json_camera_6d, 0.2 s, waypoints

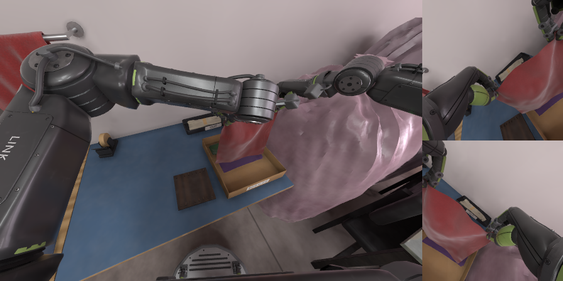R 231 -119 511, -13 50 85, -49 -78 39, 0, tips 16 41 125, 24 51 126, 5 48 125, -10 43 56, -22 41 51. L 50 -61 462, -10 49 86, 20 86 -47, 0, tips 17 -44 124, 24 -54 126, 6 -50 125, -10 -43 56, -22 -42 51. Base. Head -3 46. Camera 1423, 0 -69 -72
{"right": {"position": [0.231, -0.119, 0.511], "rotation": [-0.862, 0.369, -0.347, -0.490, -0.781, 0.387], "gripper": 0.000, "thumb": [0.016, 0.041, 0.125], "index": [0.024, 0.051, 0.126], "middle": [0.005, 0.048, 0.125], "ring": [-0.010, 0.043, 0.056], "little": [-0.022, 0.041, 0.051]}, "left": {"position": [0.050, -0.061, 0.462], "rotation": [0.975, -0.120, 0.187, 0.195, 0.862, -0.468], "gripper": 0.000, "thumb": [0.017, -0.044, 0.124], "index": [0.024, -0.054, 0.126], "middle": [0.006, -0.050, 0.125], "ring": [-0.010, -0.043, 0.056], "little": [-0.022, -0.042, 0.051]}, "base": [0.000, 0.000, 0.000], "head": [-0.050, 0.804]}

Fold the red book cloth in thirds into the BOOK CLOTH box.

{"right": {"position": [0.231, -0.119, 0.510], "rotation": [-0.862, 0.363, -0.353, -0.489, -0.780, 0.391], "gripper": 0.001, "thumb": [0.016, 0.055, 0.120], "index": [0.023, 0.044, 0.124], "middle": [0.005, 0.041, 0.122], "ring": [-0.011, 0.043, 0.056], "little": [-0.021, 0.041, 0.051]}, "left": {"position": [0.049, -0.061, 0.462], "rotation": [0.976, -0.117, 0.186, 0.192, 0.864, -0.466], "gripper": 0.000, "thumb": [0.016, -0.055, 0.119], "index": [0.022, -0.045, 0.123], "middle": [0.006, -0.045, 0.122], "ring": [-0.010, -0.043, 0.056], "little": [-0.021, -0.041, 0.052]}, "base": [0.000, 0.000, 0.000], "head": [-0.063, 0.803]}
